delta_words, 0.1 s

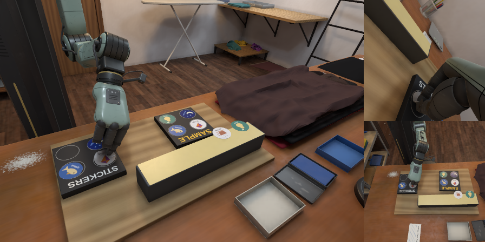R -173 398 426, -30 94 -18, 41 -4 -91, 0, tips 20 49 148, 23 63 150, 8 53 76, -14 52 67. Base. Camera 457, 3 58 82, 100 -6 0

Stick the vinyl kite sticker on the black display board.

R down 5 tipaway 2 cw 1 tipleft 1t501508497i500491497m500501499r500500500 B500500500
